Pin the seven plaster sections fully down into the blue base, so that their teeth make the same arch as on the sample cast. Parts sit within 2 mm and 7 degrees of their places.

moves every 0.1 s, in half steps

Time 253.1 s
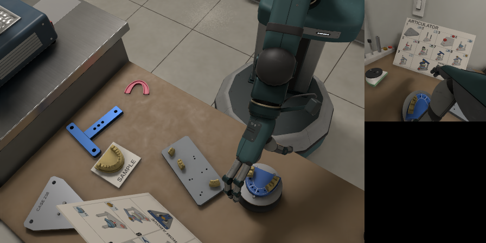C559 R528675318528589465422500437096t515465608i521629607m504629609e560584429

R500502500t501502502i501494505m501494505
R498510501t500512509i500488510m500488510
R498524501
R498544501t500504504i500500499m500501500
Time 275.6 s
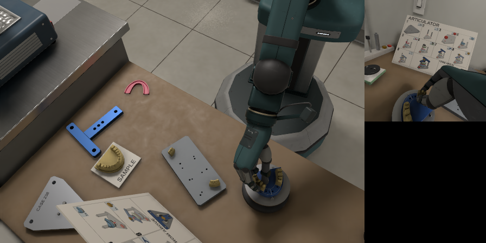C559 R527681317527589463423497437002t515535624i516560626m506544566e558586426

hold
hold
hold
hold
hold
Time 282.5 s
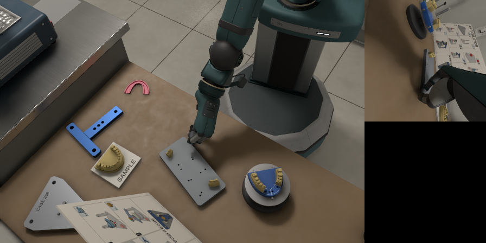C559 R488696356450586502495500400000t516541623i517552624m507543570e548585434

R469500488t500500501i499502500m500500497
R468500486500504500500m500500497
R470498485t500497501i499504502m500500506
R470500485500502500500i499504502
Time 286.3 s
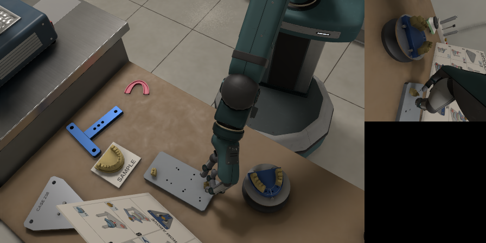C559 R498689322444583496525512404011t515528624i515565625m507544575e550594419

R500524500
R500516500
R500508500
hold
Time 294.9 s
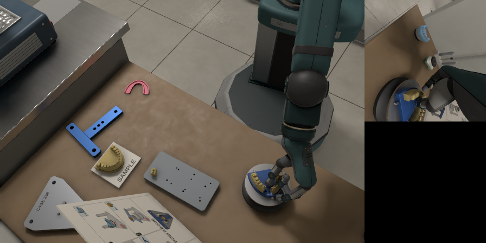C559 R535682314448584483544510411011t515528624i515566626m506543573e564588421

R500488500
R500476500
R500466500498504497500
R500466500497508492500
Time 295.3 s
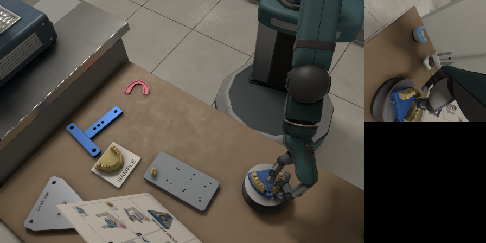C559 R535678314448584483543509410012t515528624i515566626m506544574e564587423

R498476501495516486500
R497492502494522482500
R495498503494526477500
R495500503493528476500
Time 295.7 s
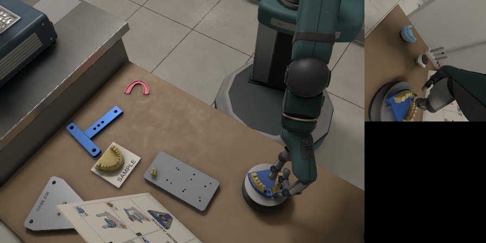C559 R535675314455589487532502405012t515528624i515566626m506544574e564586424

R495500503491528477500
R495500503491528477500
R495498503490528475500
R495498503490528475500
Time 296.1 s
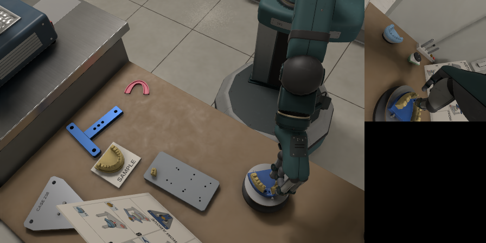C559 R535675315471595489508491401012t515528624i515566626m506544574e563585425

R495500503493528476500
R495500503493528476500
R495500503490528475500
R495498503490528475500
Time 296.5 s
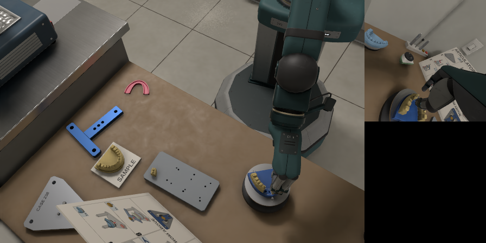C559 R534675316487598487485485402012t515528624i515566626m506544574e563585426

R495500503491526477500
R495500503491526477500
R496500505490526475500
R496500505490526475500
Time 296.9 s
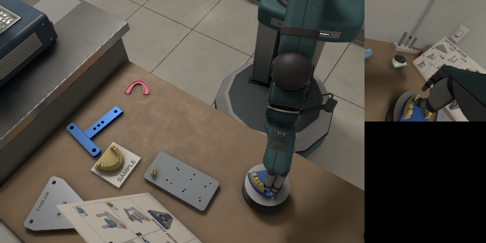C559 R534675316502598481463483409012t515528624i515566626m506544574e562584427

R493500505490526475500
R493498505490526475500
R495500503490526475500
R496500505490526475500
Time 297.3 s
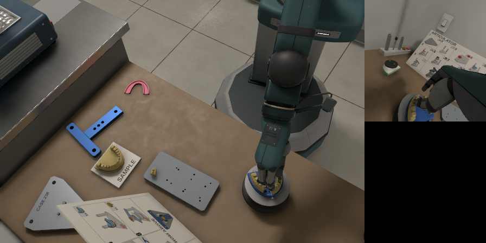C559 R534675317515595472443485419012t515528624i515566626m506544574e562584429

R493500505490526475500
R493500505488524476500
R496502505488524476500
R496502505490524475500
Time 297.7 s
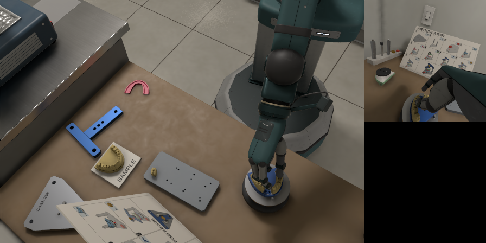C559 R533675317525588461427491432012t515528624i515566626m506544574e562583430

R496500505491522477500
R495500503491520480500
R497500502494514485500
R498500501496508491500
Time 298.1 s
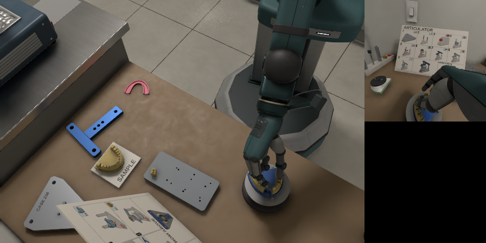C559 R533674318531582452418498443012t515528624i515566626m506544574e561583430

hold
R498500501499502498500
hold
hold
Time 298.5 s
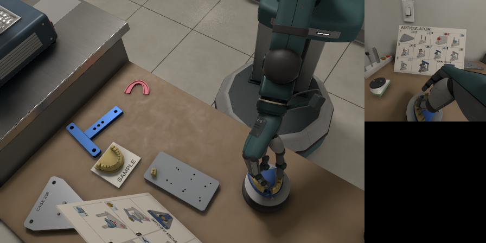C559 R533674318532580450416500446012t515528624i515566626m506544574e561583430

hold
Rt500493501i499510500m499501504
Rt498472501i500527499m498510522
Rt499454495i500551489m497545540
Rt500447483i503548485m495577530
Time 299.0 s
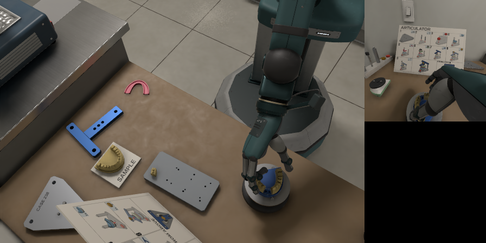C559 R533674318532580450416500446077t514494624i515604621m503568609e561583430

Ri506536483m498575509
Rt500480486m502546493
Rt501492492m503517493
hold
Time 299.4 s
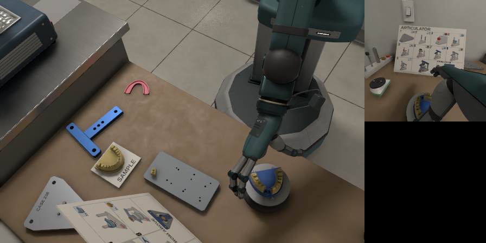C559 R533674318532580450416500446096t515465607i521629608m504629608e561583430

R500502500t501502502i501494505m501495505
R500510500t500511510i501488510m500489510
R500524503t500511509m500489509
R498544501t500509506i500494504m500494504
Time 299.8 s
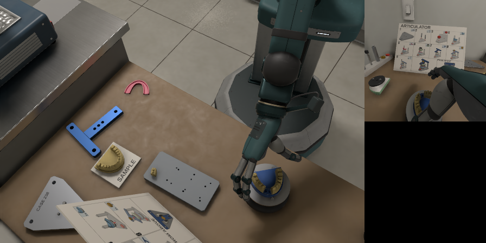C559 R533678318532580450416500446096t515474615i521619617m504620617e561584429

R500558500t500500501m500499500
R500556500t500498499i500497501m500499500
R500546500t500498499i500499501m500499502
R498532501t500501500m500498502
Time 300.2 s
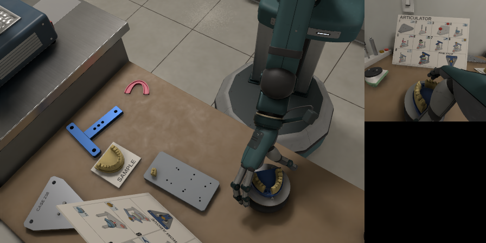C559 R533689318532580450416500446096t515474615i521616617m504618618e559588423

R498520501m500499500
Rt500505502i500497502m500497501
R500502500t500501500i500499500m500499500
Rt500501501i500501500m500501500
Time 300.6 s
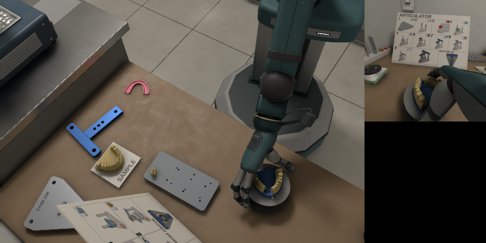C559 R533691318532580450416500446096t515477617i521615619m504616619e558589422

Ri500502499
Rt500502502i500496503m500496503
Rt500505503i500494504
Ri500494503m500495503
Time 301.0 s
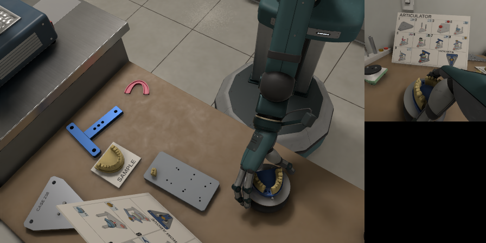C559 R533691318532580450416500446096t515480619i521612621m504613622e558589422

Ri500493504m500495503
Ri500494503m500495503
Rt500504502i500494503m500495503
Rt500505503i500493502m500495502
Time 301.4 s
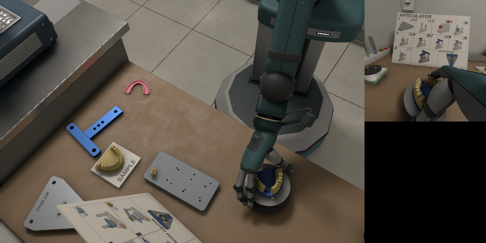C559 R533691318532580450416500446096t515483621i521606624m504608625e558589422

Ri500499500m500494500
Rt500500499i500501499m500495500
Rm500495500
Ri500503499m500494500
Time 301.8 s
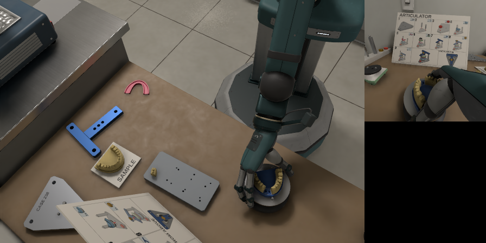C559 R533691318532580450416500446096t516484621i522605624m504602625e558589422

Ri500503499
Rt500498499m500495500
Rm500495500
Rm500495500
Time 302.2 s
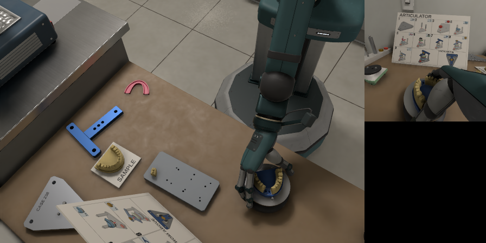C559 R533691318532580450416500446096t515482620i522608623m505594625e558589422

Rt500499500m500495500
Rt500499500m500495500
Rm500495500
Rt500501500m499500500
Rt500513504i499492503m500496500
Rt500526505i499483504m500492499
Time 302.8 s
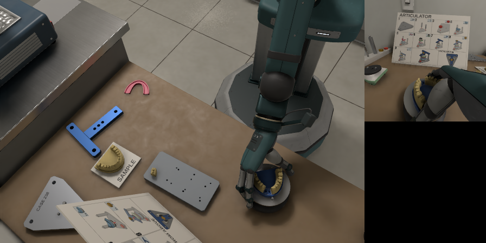C559 R533691318532580450416500446096t515482620i522608623m504590625e558589422

Rt500534504i499478504m500488499
Ri499482503m500488499
R500500500505496504500t499530503i499479504m501485498
R500500500510492507500
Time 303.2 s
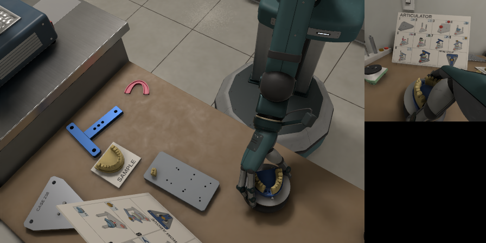C559 R533691318532581451417500445087t517493623i522601626m504587624e558589422

R502500499515484511500
R505500497520478515500t496532503i498480503m501488499
R507500495524474517500
R507502495523472518500t493533503
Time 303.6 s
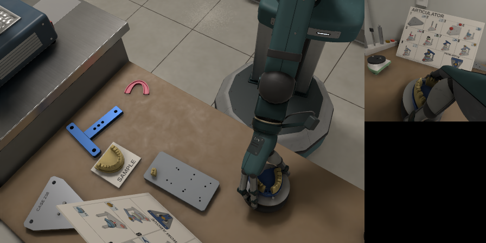C559 R532691318529590466424500435088t520490623i523600626m503585624e558589422

R508502497521470519500
R509502496519468521500t491533502
R511502495518468522500t489533502
R512504496515466521500
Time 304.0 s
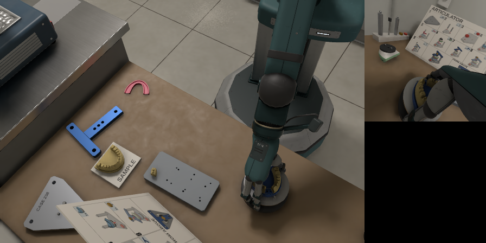C559 R532691319522596482437500423088t522491623i522600626m502586625e558590421

R510504497515466521500t487532502m503487499
R509504499512466521500
R506504501510472517500t486531502m504485498
R506504501506480513500
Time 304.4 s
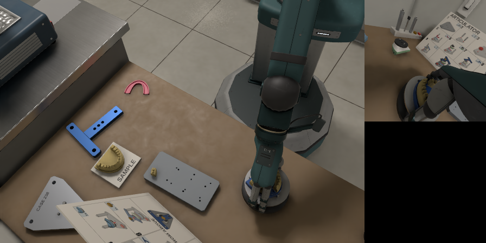C559 R532691319511599494454500411089t520491623i521601626m502588626e559591419

R504504502503486508500t486531501m504484497
hold
hold
R501502502500496503500
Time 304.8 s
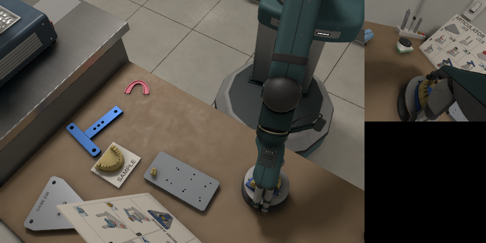C559 R533691319508600498460501409090t513490623i523601626m504588626e559591419

Rt495532502i497481503
hold
R500502500t499532503
hold
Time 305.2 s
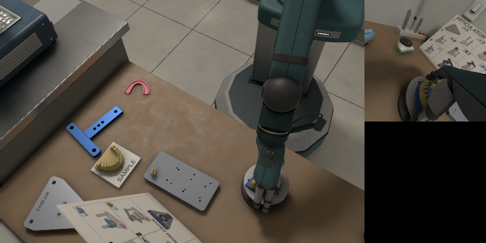C559 R533691319508600498460501408089t510490622i523600626m504588626e559591419

Rt501532503i496481503
R498502501499494506500t503532503
R498502501501488509500
R498502501502482513500t504533504i496481503m502485498
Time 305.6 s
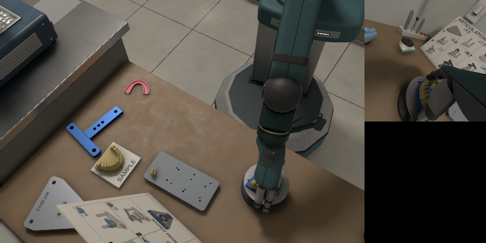C559 R533691319505600499464501407090t511490623i523600626m504588626e559591419

R500502500503474518500
R500502500503470522500
R501502502503470522500
R501502502501470522500t495534503m502486498
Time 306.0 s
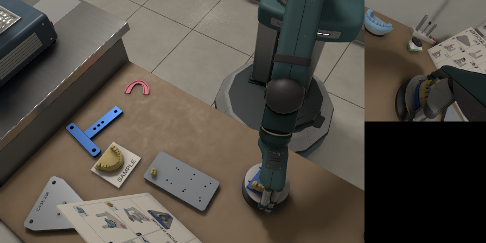C559 R532691319494600503480501402091t519488623i520601626m504587626e559591418

R503502500499468523500t491534503
R504502499497468524500
R503502500496468525500t488534502
R504502499494470526500
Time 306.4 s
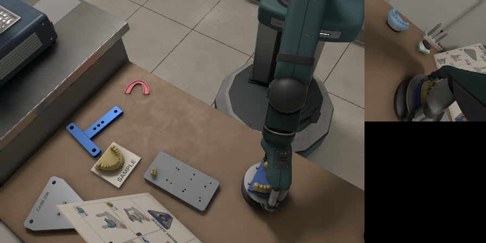C559 R532691320476597501503502400092t521488623i520601626m505588626e560591419

R503502498493472525500
R505500497494478519500t488534502i500481503
R507500495495484513500
R508500494496490508500
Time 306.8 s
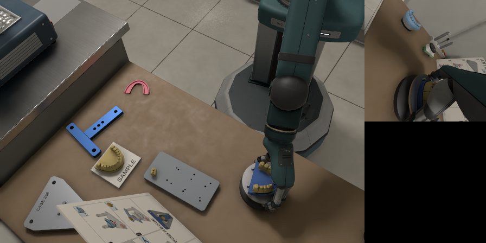C559 R531691320465594495517501401091t518488623i520601626m506588627e560590420

hold
Rt490534502i500482503m500485497
hold
hold
